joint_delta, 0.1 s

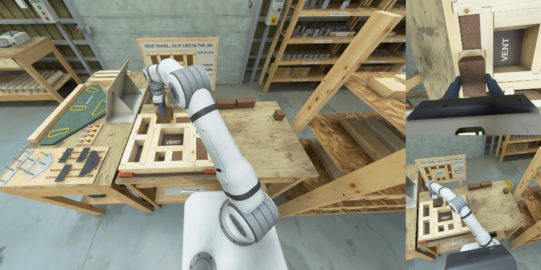R joints -32 47 66 0 66 122, 628 361 170, 0 0 -100, -100 0 0, 56. Torso joints 543. Base. Head -2 52. Camera -1 148 718, 62 -2 -79, -4 -100 0

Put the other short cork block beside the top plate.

R487522473502502512489 B500500500 E500499
